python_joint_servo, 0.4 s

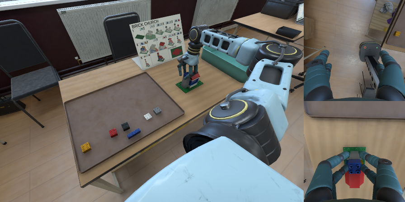R joints 43 92 -49 79 97 -84 -3, 384 -592 108, 2 7 -100, 98 -18 1, 22, tips 19 -19 131, 19 19 131, -19 21 131, -19 -20 131. L joints 142 71 -116 107 -67 108 -54, 396 339 314, 0 0 -100, 0 -100 0, 112, tips 19 66 131, 19 -66 131, -19 -66 131, -19 66 131. Torso joints 661. Head -44 50. Camera 107 -53 557, 46 -45 -77, -70 -72 0
right.servo_j([0.751, 1.614, -0.853, 1.370, 1.701, -1.474, -0.059])
right.gripper.move(0.022)
right.move_thumb(0.019, -0.019, 0.131)
right.move_index(0.019, 0.019, 0.131)
right.move_middle(-0.019, 0.021, 0.131)
right.move_ring(-0.019, -0.020, 0.131)
left.servo_j([2.482, 1.238, -2.022, 1.875, -1.174, 1.885, -0.936])
left.gripper.move(0.112)
left.move_thumb(0.019, 0.066, 0.131)
left.move_index(0.019, -0.066, 0.131)
left.move_middle(-0.019, -0.066, 0.131)
left.move_ring(-0.019, 0.066, 0.131)
torso.move(0.661)
head.move(-0.769, 0.873)

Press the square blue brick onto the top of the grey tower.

right.servo_j([0.738, 1.605, -0.866, 1.360, 1.704, -1.451, -0.065])
right.move_thumb(0.019, -0.020, 0.131)
right.move_middle(-0.019, -0.010, 0.117)
right.move_ring(-0.019, 0.010, 0.117)
left.servo_j([2.480, 1.232, -2.022, 1.871, -1.172, 1.884, -0.936])
